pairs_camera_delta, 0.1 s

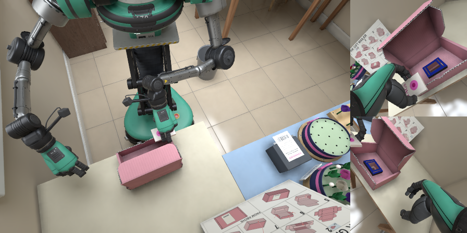R -344 169 688, -1 43 90, 69 65 -31, 40, tips 16 19 125, 24 74 125, 7 74 126, -10 40 66, -22 39 60. L -51 64 780, -1 43 90, -40 -83 39, 48, tips 15 -15 125, 23 -77 125, 6 -78 125, -10 -43 56, -22 -42 51. Base. Camera 1605, 1 -43 -90

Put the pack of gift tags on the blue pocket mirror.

R: position x=+0 y=+0 z=+0 rotation rx=+0.0 ry=+0.1 rz=-0.1 grip=+1 thumb thumb_x=+0 thumb_y=+0 thumb_z=+0 index index_x=+0 index_y=+0 index_z=+0 middle middle_x=+0 middle_y=+0 middle_z=+0 ring ring_x=+0 ring_y=+0 ring_z=+0 little little_x=+0 little_y=+0 little_z=+0 | L: position x=-42 y=+22 z=-11 rotation rx=+0.0 ry=+0.0 rz=+0.3 grip=-15 thumb thumb_x=+1 thumb_y=-20 thumb_z=-3 index index_x=-1 index_y=+10 index_z=-1 middle middle_x=+0 middle_y=+9 middle_z=-2 ring ring_x=+0 ring_y=+0 ring_z=+0 little little_x=+1 little_y=+1 little_z=+1
